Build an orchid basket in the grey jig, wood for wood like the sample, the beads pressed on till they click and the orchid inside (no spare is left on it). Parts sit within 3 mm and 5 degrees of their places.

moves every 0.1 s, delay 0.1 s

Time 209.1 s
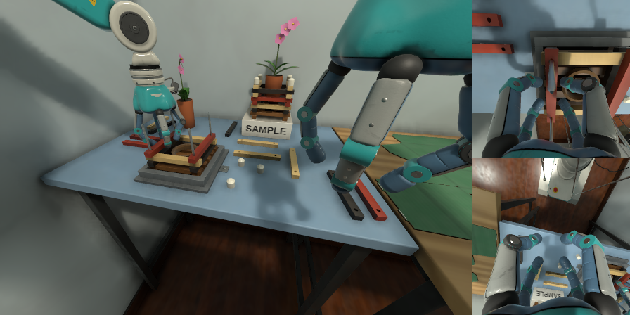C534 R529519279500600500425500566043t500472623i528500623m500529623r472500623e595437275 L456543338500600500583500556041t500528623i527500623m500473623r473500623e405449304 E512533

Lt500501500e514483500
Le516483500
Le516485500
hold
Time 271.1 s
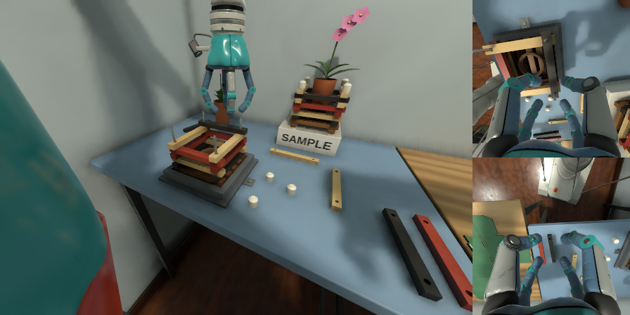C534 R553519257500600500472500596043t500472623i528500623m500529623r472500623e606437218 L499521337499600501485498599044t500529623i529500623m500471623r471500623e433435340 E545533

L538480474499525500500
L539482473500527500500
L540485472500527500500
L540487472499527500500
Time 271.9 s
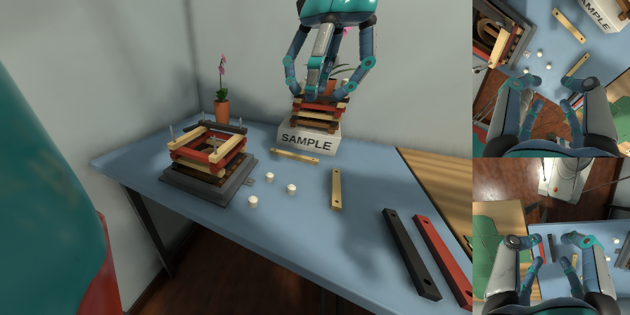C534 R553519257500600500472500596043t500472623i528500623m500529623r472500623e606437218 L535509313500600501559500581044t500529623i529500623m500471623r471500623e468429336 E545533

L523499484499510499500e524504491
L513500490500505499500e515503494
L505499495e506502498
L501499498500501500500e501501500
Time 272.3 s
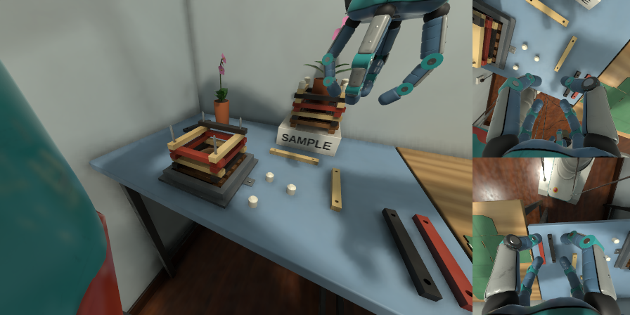C534 R553519257500600500472500596043t500472623i528500623m500529623r472500623e606437218 L544509307500600500570500571044t500529623i529500623m500471623r471500623e480430332 E545533

hold
hold
B500500501
B500500508
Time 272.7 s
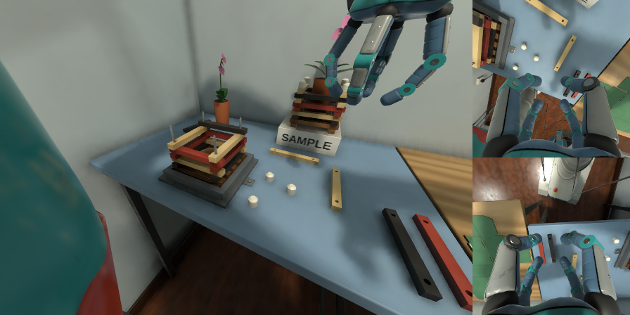C534 R553519257500600500472500596043t500472623i528500623m500529623r472500623e606437218 L544509307500600500570500571044t500529623i529500623m500471623r471500623e480430332 E545533

B499500521
B498500534
L498498500 B498502544
R499499500 L498498500 B498503553
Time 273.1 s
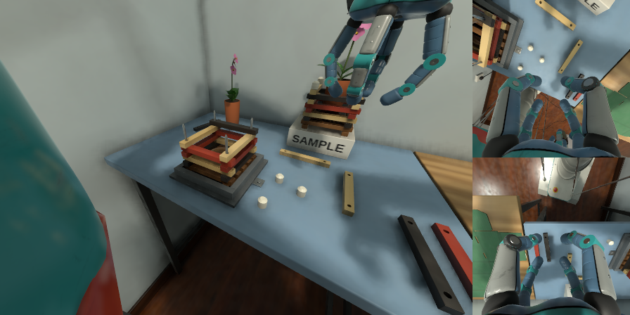C534 R553519257500600500472500596043t500472623i528500623m500529623r472500623e606437216 L544509307500600500570500571044t500529623i529500623m500471623r471500623e482430332 E545533

B497504562
B497506569
L499499500 B497509574
R499499500 B497511576
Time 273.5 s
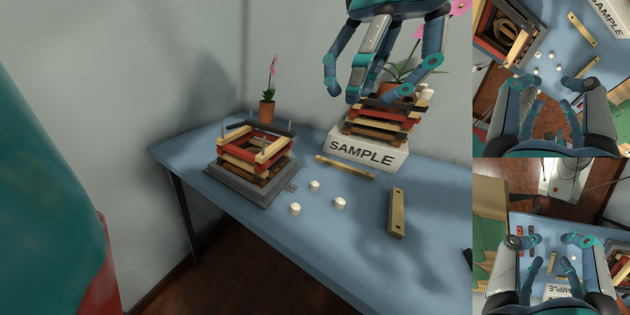C534 R553519257500600500472500596043t500472623i528500623m500529623r472500623e606437215 L544509307500600500570500571044t500529623i529500623m500471623r471500623e483430333 E545533

B497514576
B496516573
B496519569
B497522567
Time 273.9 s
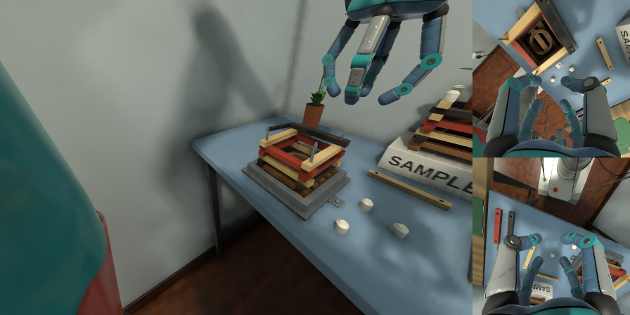C534 R552519257500600500472500596043t500472623i528500623m500529623r472500623e606437216 L544509308500600500570500571044t500529623i529500623m500471623r471500623e483430333 E545533

B498524560
R500499501 B499526551
B500528545
B501530535
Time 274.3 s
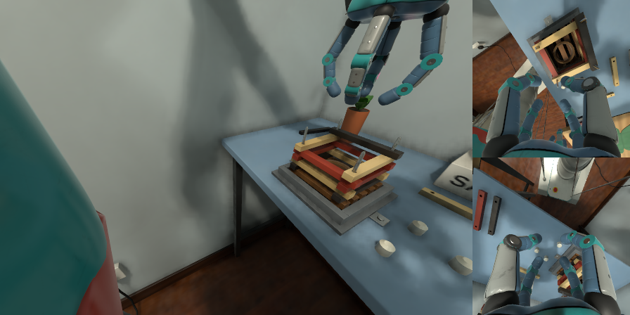C534 R552519257500600500472500596043t500472623i528500623m500529623r472500623e606437217 L544509308500600500570500571044t500529623i529500623m500471623r471500623e482430333 E545533

B503531523
B502532511
L501499500 B494533496
R500498497 B480532502
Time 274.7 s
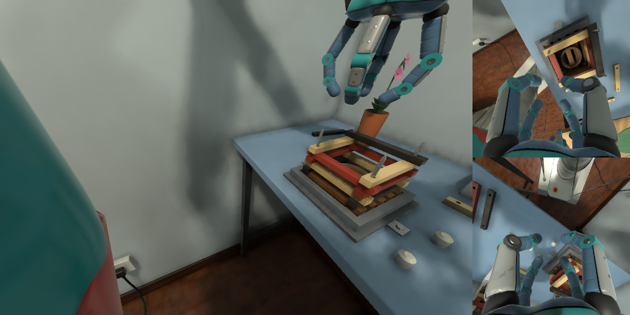C534 R552519257500600500472500596043t500472623i528500623m500529623r472500623e606436220 L544509308500600500570500571044t500529623i529500623m500471623r471500623e478430331 E545533

B467529518
B457528520
B449527519
B445525518
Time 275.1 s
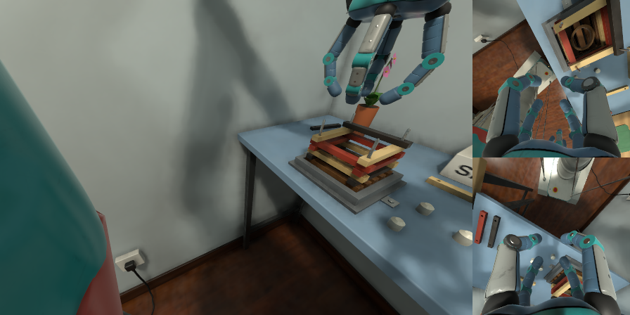C534 R552519257500600500472500596043t500472623i528500623m500529623r472500623e608436220 L544509307500600500570500571044t500529623i529500623m500471623r471500623e482430334 E545533

B444524518
L498498499 B446523518
B451522518
B459521518
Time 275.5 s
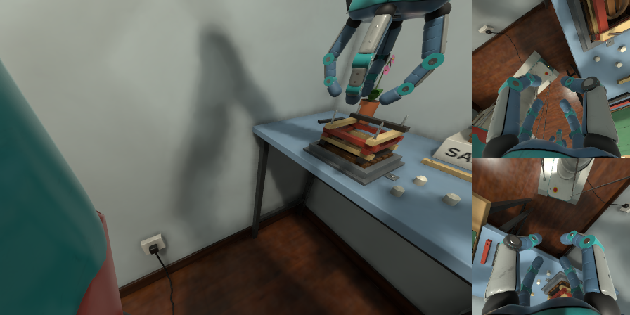C534 R552519257500600500472500596043t500472623i528500623m500529623r472500623e608436220 L544509307500600500570500571044t500529623i529500623m500471623r471500623e482430334 E545533

B471521519
B484520520
B497520518
B506521509
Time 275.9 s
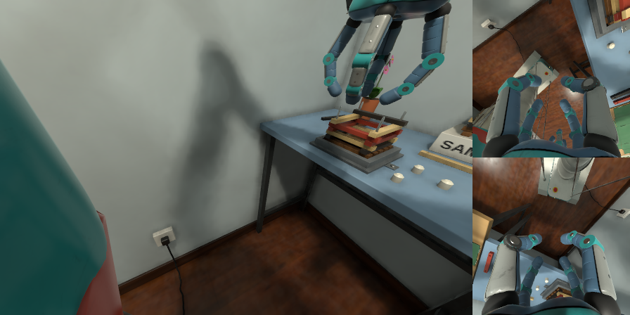C534 R552519257500600500472500596043t500472623i528500623m500529623r472500623e606437218 L544509307500600500570500571044t500529623i529500623m500471623r471500623e482430333 E545533

B514520482
R501499499 L501499499 B520520451
L502499497 B525519427
R501499498 L502499498 B529517414
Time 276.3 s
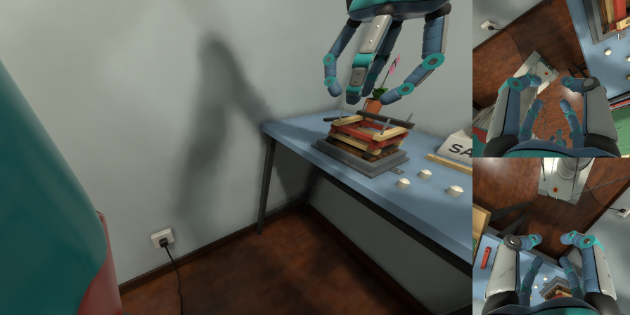C534 R553519257500600500472500596043t500472623i528500623m500529623r472500623e605437219 L544509307500600500570500571044t500529623i529500623m500471623r471500623e478430331 E545533

B533514405
L501499500 B535512399
B536509398
R500499499 B536506400
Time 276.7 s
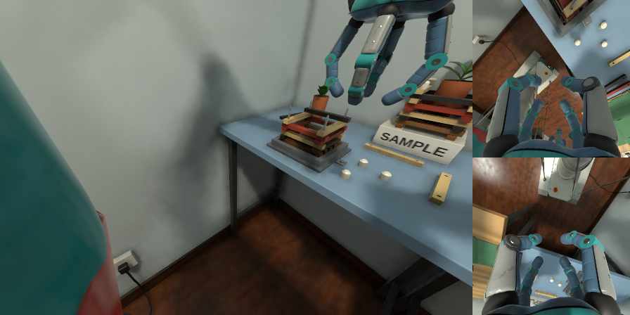C534 R553519257500600500472500596043t500472623i528500623m500529623r472500623e605437220 L545509307500600500570500571044t500529623i529500623m500471623r471500623e476430330 E545533

B535503406
B531500416
B526498431
B521495453
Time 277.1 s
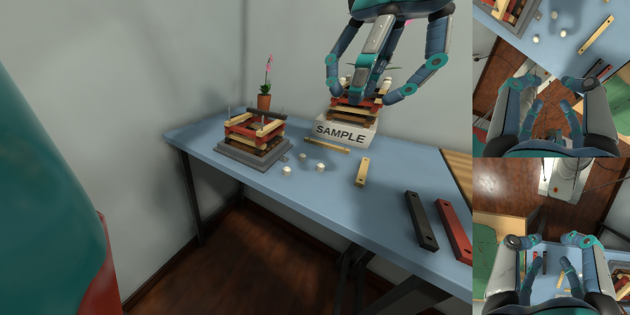C534 R553519257500600500472500596043t500472623i528500623m500529623r472500623e605437219 L545509307500600500570500571044t500529623i529500623m500471623r471500623e477430330 E545533

B515493474
L498498500 B508491494
R497498500
hold
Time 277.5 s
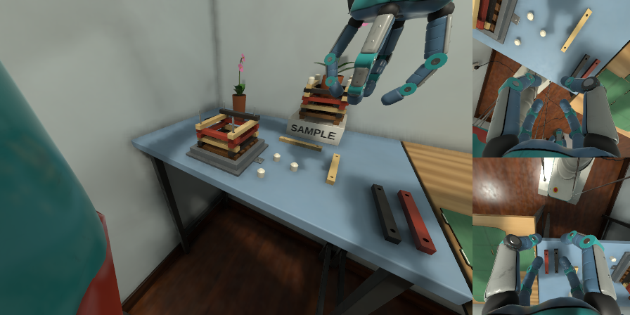C534 R553519257500600500472500596043t500472623i528500623m500529623r472500623e606436217 L544509307500600500570500571044t500529623i529500623m500471623r471500623e480430331 E545533

L498499499
hold
R500499499
hold
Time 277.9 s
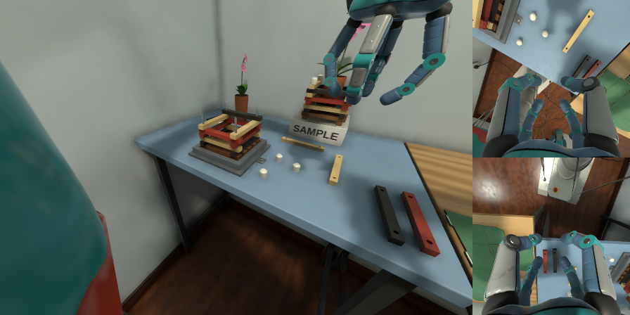C534 R552519257500600500472500596043t500472623i528500623m500529623r472500623e606436218 L544509307500600500570500571044t500529623i529500623m500471623r471500623e480430332 E545533

hold
hold
hold
L504499497500502500500 B500500500
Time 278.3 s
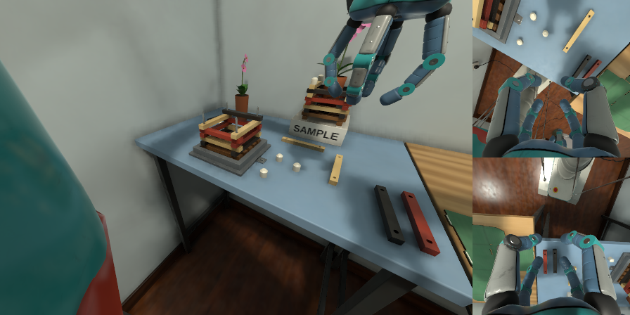C534 R553519257500600500472500596043t500472623i528500623m500529623r472500623e606437218 L544509307500600500570500571044t500529623i529500623m500471623r471500623e480430332 E545533

L510503495500504500500
L517516493500507500500
L524530492500510500500
L528538490500513500500
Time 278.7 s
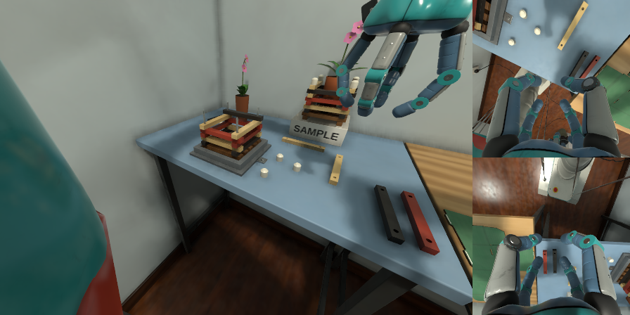C534 R553519257500600500472500596043t500472623i528500623m500529623r472500623e606437218 L550515305500600500576501565044t500529623i529500623m500471623r471500623e485433331 E545533

L528539489500515499500
L528539489501516499500
L528539490501516500500
L525537491500514500500
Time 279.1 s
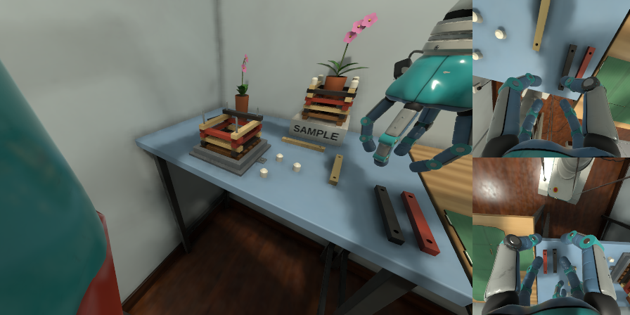C534 R553519257500600500472500596043t500472623i528500623m500529623r472500623e606437218 L563533301499600500589500546044t500529623i529500623m500471623r471500623e499447326 E545533

L521535492500511499500
L513526495500507499500
L505517497500504499500
L501508499
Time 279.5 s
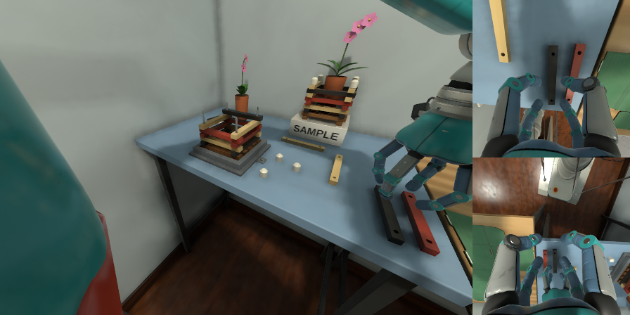C534 R553519257500600500472500596043t500472623i528500623m500529623r472500623e606437218 L571547298499600500595501532044t500529623i529500623m500471623r471500623e508461320 E545533

L500502499
L500499499500500500500
hold
hold
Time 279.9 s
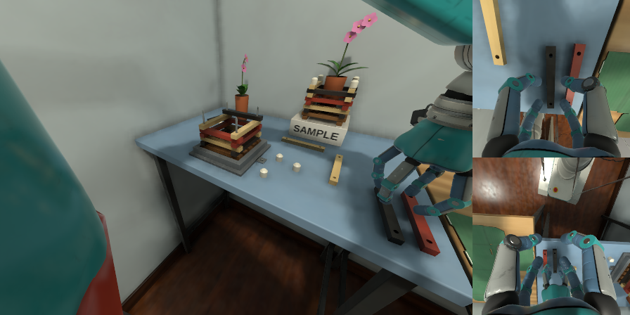C534 R553519257500600500472500596043t500472623i528500623m500529623r472500623e606437218 L571548298500600500595500531044t500529623i529500623m500471623r471500623e509463319 E545533

hold
L499501500
L499503500
L499504500500501500500
L500504499
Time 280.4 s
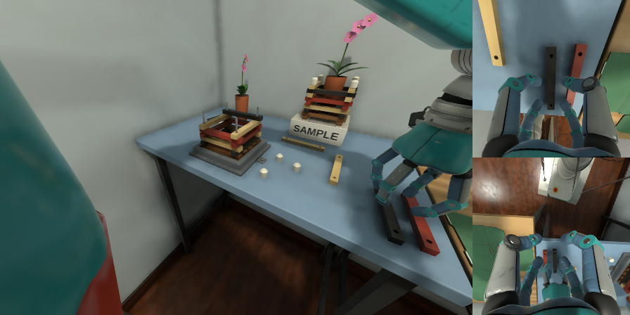C534 R553519257500600500472500596043t500472623i528500623m500529623r472500623e606437218 L571550298500600500595500531044t500529623i529500623m500471623r471500623e509463319 E545533

L500504499
L499504499
L499504500
L500504500
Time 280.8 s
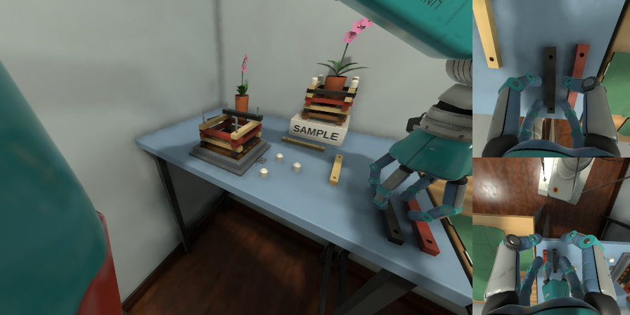C534 R553519257500600500472500596043t500472623i528500623m500529623r472500623e606437218 L571552298500600500595500531044t500529623i529500623m500471623r471500623e509465319 E545533

L500504499
L499504499
L499504500
L500504500
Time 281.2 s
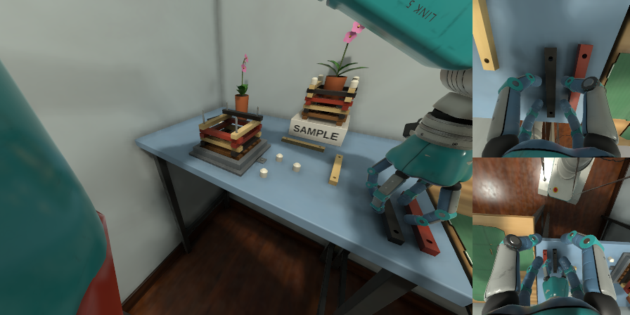C534 R553519257500600500472500596043t500472623i528500623m500529623r472500623e606437218 L571555298500600500595500531044t500529623i529500623m500471623r471500623e510467318 E545533

L500503499
hold
hold
hold
L499500500t500492500i492500500m500508500r508500500
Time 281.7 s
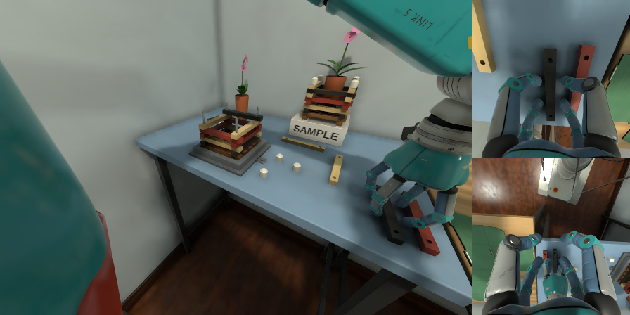C534 R553519257500600500472500596043t500472623i528500623m500529623r472500623e606437218 L571556298500600500595500531044t500529623i529500623m500471623r471500623e510468318 E545533

Lt500489500i489500500m500511500r512500500
Lt500489500i489500500m500512500r512500500
Lt500497499i494500498m500506498r506500498
Lt500492496i487500494m500513494r513500494
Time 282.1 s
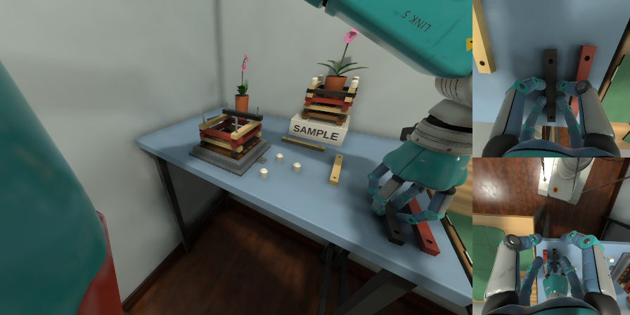C534 R553519257500600500472500596043t500472623i528500623m500529623r472500623e606437218 L571556298500600500595500531024t500519623i520500623m500481623r481500624e510468318 E545533

Lt500486493i480500489m500520489r520500489
Lt500485492i480500489m500520489r520500489
Li482500490m500518490
Lt500487493
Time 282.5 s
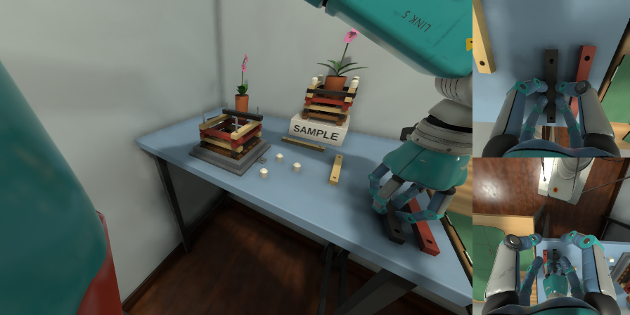C534 R553519257500600500472500596043t500472623i528500623m500529623r472500623e606437218 L571556298500600500595500531020t500517622i517500622m500483622r483500622e510468318 E545533

L499494499
L498487500501499500500
L491476504501495500500
L483467509500490499500
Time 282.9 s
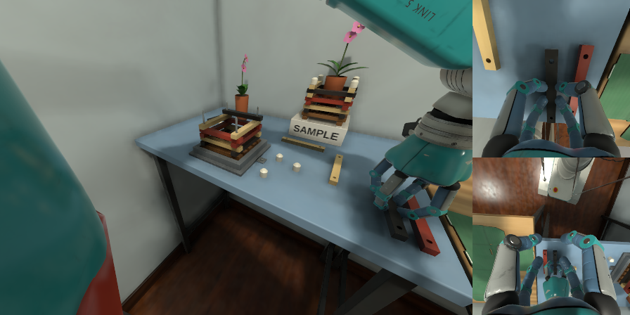C534 R553519257500600500472500596043t500472623i528500623m500529623r472500623e606437218 L570553298500600500595500532020t500517622i517500622m500483622r483500622e509466319 E545533

L473466514500486499500e478466521
L466469518500483500500e471466523
L462472521499480501500e467470523
L460475522499478501500
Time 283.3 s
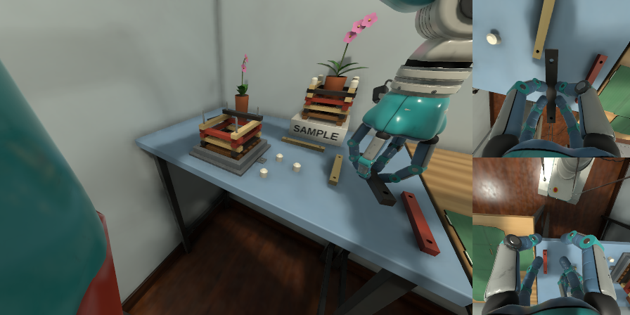C534 R553519257500600500472500596043t500472623i528500623m500529623r472500623e606437218 L558539305501600500585499553020t500517622i517500622m500483622r483500622e500452327 E545533

L458476523500476500500
L458478522500476500500
L458479523500475500500
L458481523500475501500
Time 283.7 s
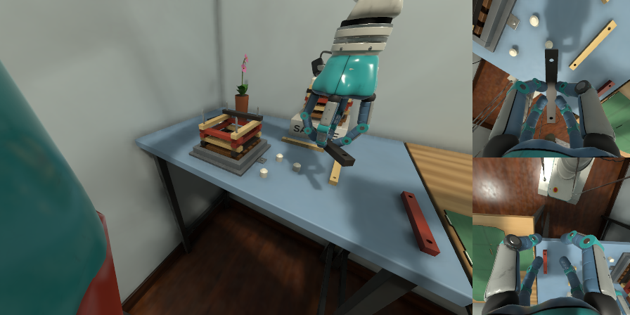C534 R553519257500600500472500596043t500472623i528500623m500529623r472500623e606437218 L539529315501600500560500580020t500517622i517500622m500483622r483500622e482441336 E545533

L458483523500475501500
L457485524500475500500
L457485524500476500500
L456487524500477500500i482501491r519501490e451492501
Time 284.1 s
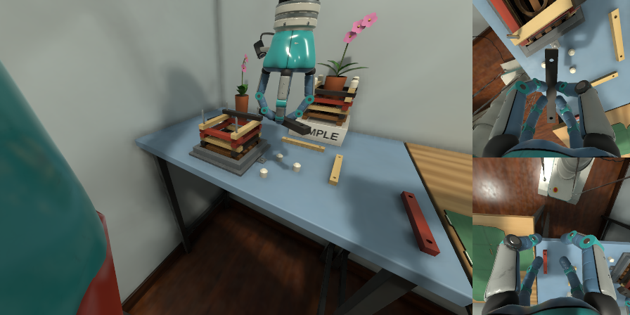C534 R553519257500600500472500596043t500472623i528500623m500529623r472500623e606437218 L520522326501600500525500597020t500517622i517500622m500483622r483500622e460434340 E545533

L456490524500478500500i482501491r519501490e451495499
L457492524500479500500i482501491r519501490e451500498
L458495524500482501500i482501490m499518490r519501489e454504496
L462499521499485501500i482501490m499518490r519501489e460506495
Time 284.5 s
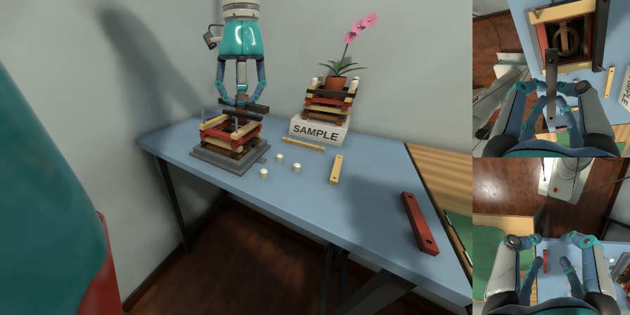C534 R553519257500600500472500596043t500472623i528500623m500529623r472500623e606437218 L501519337501600501492499600020t500517622i517500622m500483622r483500622e438432340 E545533

L472502515500490500500i482502490m499518490r519502489
L482505509500494500500i482502491r519502490
L492503504i482502491r519502490
Li482502490m499518490r519502489
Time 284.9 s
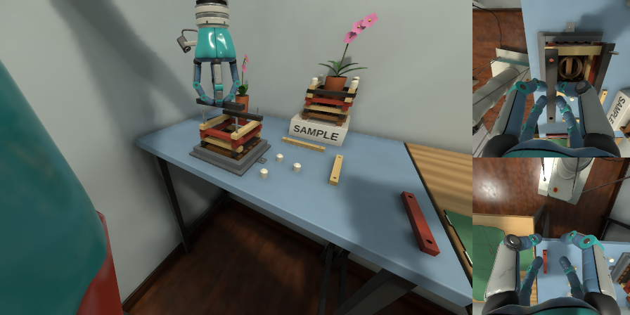C534 R553519257500600500472500596043t500472623i528500623m500529623r472500623e606437218 L490520343501600500478500598020t500517622i517500622m500483622r483500622e425435338 E545533

L500499500i482502490m499518490r519502489
Li482502490m499518490r519502489
Li482502490m499518490r519502489
Li482502490m499518490r519502489
L499500499i482502490m499518490r519502489
L499502499i482502490m499518490r519502489
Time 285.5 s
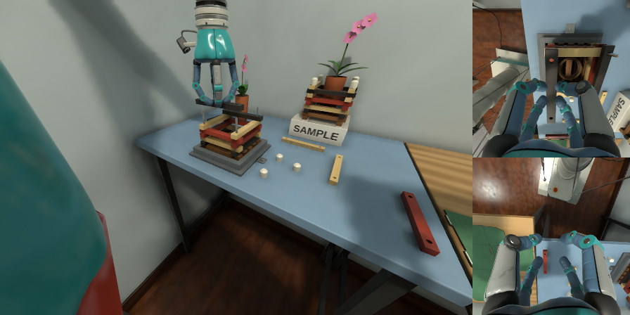C534 R553519257500600500472500596043t500472623i528500623m500529623r472500623e606437218 L490520343500600500479500598020t500517622i517500622m500483622r483500622e424435338 E545533

L499504500i482502490m499518490r519502489
L499504500i482502490m499518490r519502489
L499504500i482502490m499518490r519502489
L499504499i482502490m499518490r519502489
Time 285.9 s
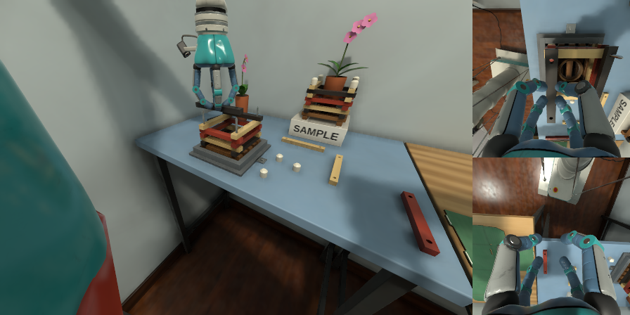C534 R553519257500600500472500596043t500472623i528500623m500529623r472500623e606437218 L490523343500600500479500598020t500517622i517500622m500483622r483500622e425436338 E545533

L499504499i482502490m499518490r519502489
L500504500i482502490m499518490r519502489
L500504500i482503490m499518490r519502489
L499504500i482503490m499518490r519503489
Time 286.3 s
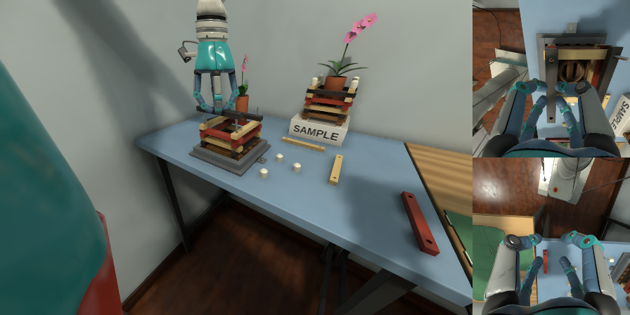C534 R553519257500600500472500596043t500472623i528500623m500529623r472500623e606437218 L490525343500600500479500598020t500517622i517500622m500483622r483500622e425436339 E545533

L499502499i482503490m499518490r519503489
Li482503491m499518491r519503490
Li482503491m499518491r519503490
Lt500486492i482503490m499518490r519503489
Li482503490m499518490r519503490
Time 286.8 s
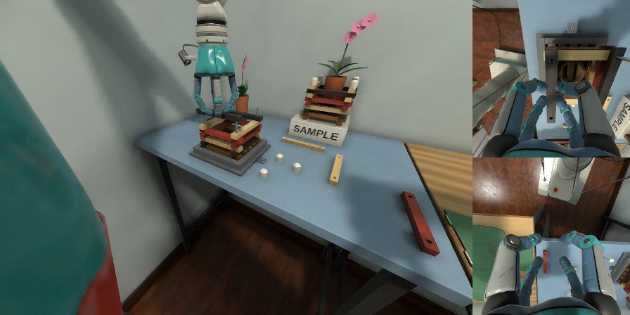C534 R553519257500600500472500596043t500472623i528500623m500529623r472500623e606437218 L490526343500600500479500598020t500517622i517500622m500483622r483500622e426437339 E545533

L500500500501499500500i482503490m499518490r519503490
L500502500i482503490m499518490r519503490
L499509500i482503490m499518490r519503490
L499515500t500487493i482503490m499518490r519503490
L500513500i482503490m498518490r519503490
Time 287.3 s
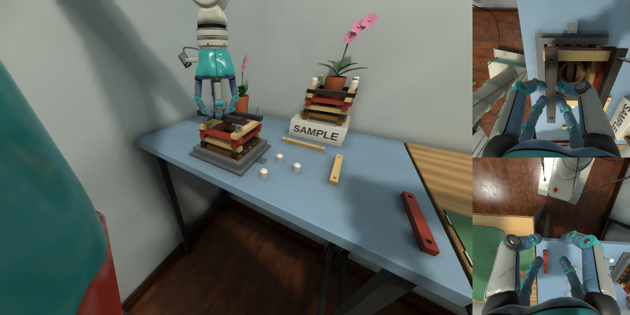C534 R553519257500600500472500596043t500472623i528500623m500529623r472500623e606437218 L490528343500600501478499597020t500517622i517500622m500483622r483500622e427438340 E545533

L500507500i482503490m498518490r519503490
L500502500500500500500i482503490m498518490r519503490
Lt500486492i482503490m498518490r519503490
Li482503490m498518490r519503490
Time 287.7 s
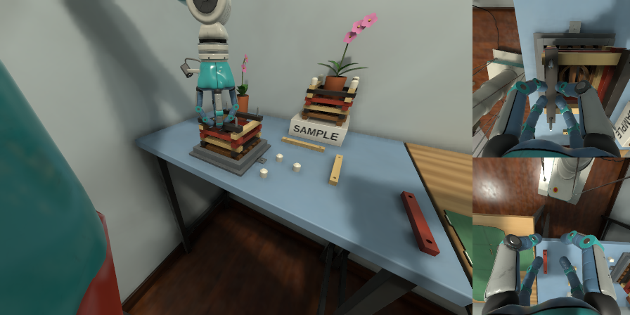C534 R553519257500600500472500596043t500472623i528500623m500529623r472500623e606437218 L490533343500600500478500598020t500517622i517500622m500483622r483500622e429439341 E545533

Li482503490m498518490r519503489
Lt500489494i485502492m499514492r515502492
L499500500t500496498i494501498m499506498r506501498
Lt500501500i501500500m500499500r499500500
L499500500t500502500i502500500m500498500r498500500
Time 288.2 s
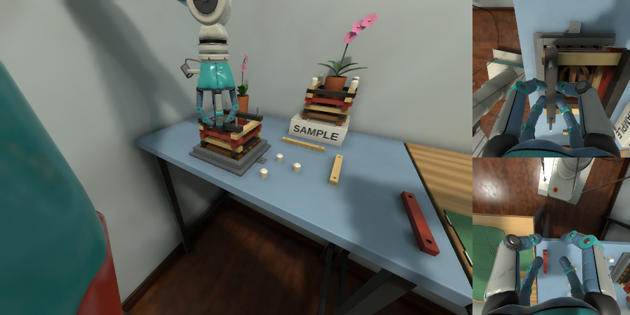C534 R553519257500600500472500596043t500472623i528500623m500529623r472500623e606437218 L490533343500600500478500598022t500518622i517500622m500483622r482500622e429439341 E545533

Lt500503500i503500500m500497500r497500500
Lt500503500i503500500m500496500r496500500
L500499499t500508500i509500500m500491500r491500500
Lt500507501
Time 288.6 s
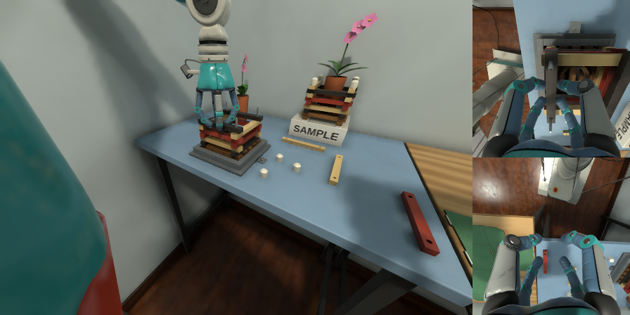C534 R553519257500600500472500596043t500472623i528500623m500529623r472500623e606437218 L490533343500600500478500598030t500522622i521500622m500478622r478500622e429439341 E545533

Lt500503501i504500501m500496501r497500501
L500493499t500509501i509500501m500491501r491500501
L501486498t500509500i509500500m500491500r491500500
L512485491i508500500m500493500r492500500e510491499
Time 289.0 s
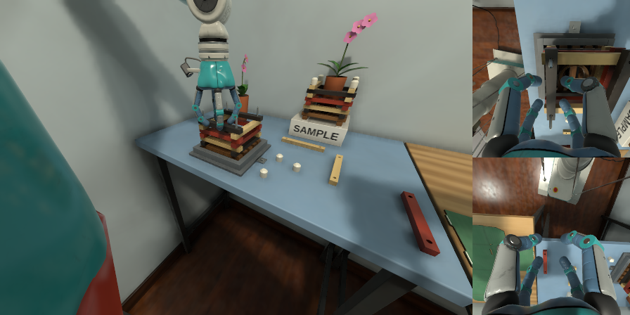C534 R553519257500600500472500596043t500472623i528500623m500529623r472500623e606437218 L490532343500600500478500598048t500531623i530500623m500469623r470500623e428439341 E545533

L526489482m500496500
L537498478
L543506478500501500500
L546510480500508500500
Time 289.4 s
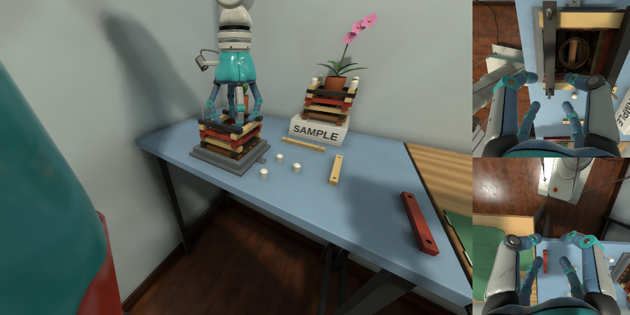C534 R553519257500600500472500596043t500472623i528500623m500529623r472500623e606437218 L503529336500600500478500598058t500536623i536500623m500464623r464500623e439436342 E545533

L548510483500518500500e555507499
L546510486500527500500e550509496
L542509489500533500500
L538508492500534500500
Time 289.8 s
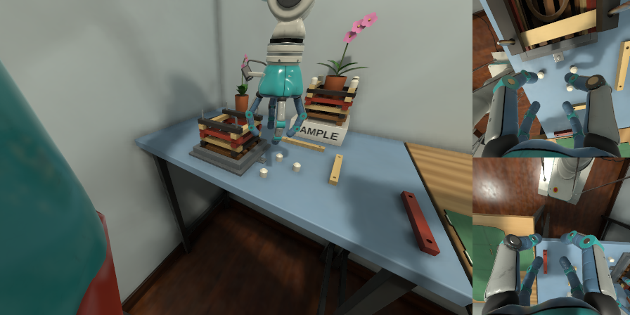C534 R553519257500600500472500596043t500472623i528500623m500529623r472500623e606436218 L523534329499600500510500600058t500536623i536500623m500464623r464500623e462439342 E545533

L537507494500535499500
L536507496500535499500
L536507497500535500500
L537508499500536500500
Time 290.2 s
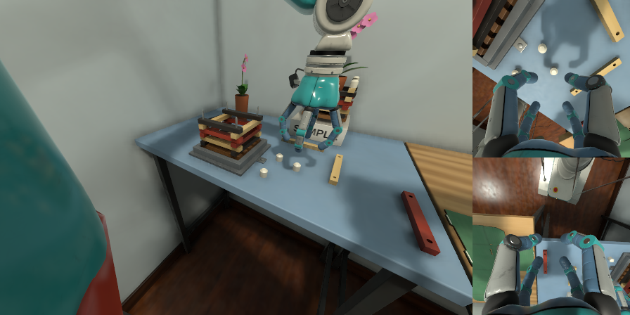C534 R553519257500600500472500596043t500472623i528500623m500529623r472500623e606436218 L540538327500600500559500581059t500536623i536500623m500464623r464500623e477446340 E545533

L538508500500536500500
L539509502500534499500
L538511505501531499500
L528513505501524499500
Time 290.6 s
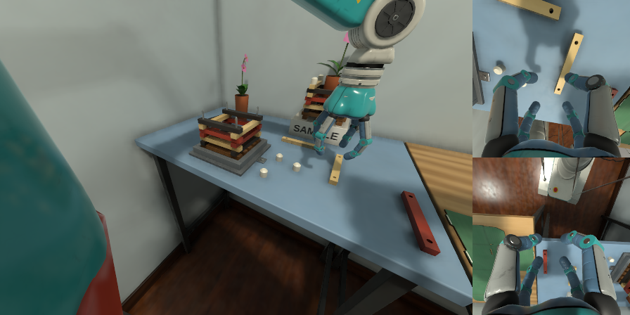C534 R553519257500600500472500596043t500472623i528500623m500529623r472500623e606436218 L557543328500600500591501541059t500536623i536500623m500464623r464500623e490457335 E545533

L516513503500515500500
L506508502500507500500
hold
hold
